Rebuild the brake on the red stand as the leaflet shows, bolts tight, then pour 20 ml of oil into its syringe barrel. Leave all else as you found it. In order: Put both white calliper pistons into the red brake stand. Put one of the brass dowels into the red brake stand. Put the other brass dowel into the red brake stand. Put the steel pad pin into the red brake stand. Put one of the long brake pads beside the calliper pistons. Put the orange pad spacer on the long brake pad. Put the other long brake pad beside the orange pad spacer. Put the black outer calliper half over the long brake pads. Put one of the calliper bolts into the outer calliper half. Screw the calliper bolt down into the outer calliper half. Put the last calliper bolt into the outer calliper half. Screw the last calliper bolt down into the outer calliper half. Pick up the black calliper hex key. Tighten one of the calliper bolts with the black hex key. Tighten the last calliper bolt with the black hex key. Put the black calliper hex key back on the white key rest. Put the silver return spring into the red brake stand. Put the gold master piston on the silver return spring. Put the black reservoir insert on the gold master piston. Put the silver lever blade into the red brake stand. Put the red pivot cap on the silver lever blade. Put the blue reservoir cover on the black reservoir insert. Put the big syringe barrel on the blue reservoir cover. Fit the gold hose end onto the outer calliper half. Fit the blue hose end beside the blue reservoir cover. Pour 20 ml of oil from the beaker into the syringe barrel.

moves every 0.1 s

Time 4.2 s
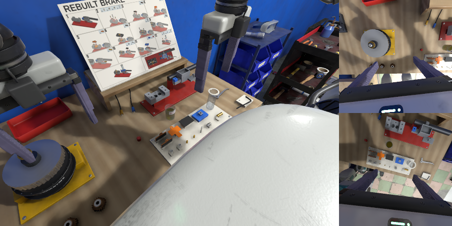C547 R533570345500600500569500572128e602518318 L442577299500600500569500572128e410512231 E453547

hold
E510500
E534501
E567502
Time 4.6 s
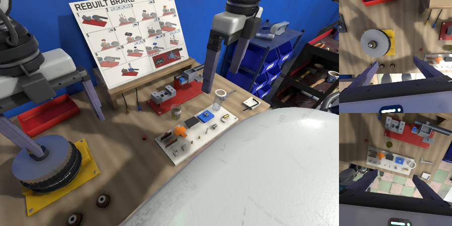C547 R542570342500600500575500567128e608518310 L448577304500600500574500567128e410512238 E458547

E599503
E620503
E625503
E613503
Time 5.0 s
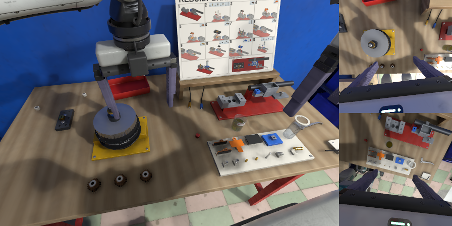C548 R592569308500600500597500523128e635517248 L491576320500600500597500523128e427512281 E487548

E585502
E550501
hold
hold
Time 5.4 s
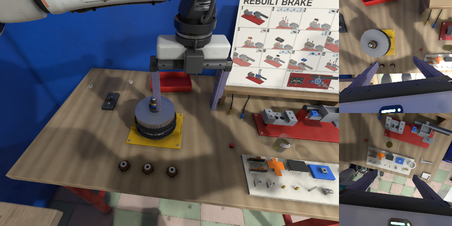C549 R608569286500600500600500500128e636517218 L512576320500600500600500500128e440512296 E500548

hold
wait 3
R500499500 L500499500
R500493500e500493500 L500493500e500493500
R500485500e500485500 L500485500e500485500
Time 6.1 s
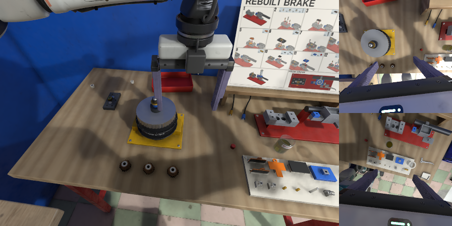C549 R608569285500600500600500499128e636516217 L512576320500600500600500500128e441511296 E500548

R500479500e500480500 L500479500e500479500
R500477500e500479501 L500477500e500478500
R500479500e500479500 L500479500e500479500
R500486500e500483499 L500486500e500484501
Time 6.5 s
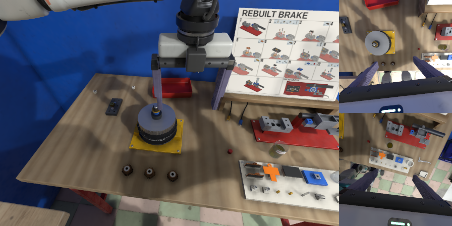C548 R608568285500600500600500499128e636516217 L512575320500600500600500500128e441510296 E500548

Re500492500
hold
hold
R500499500
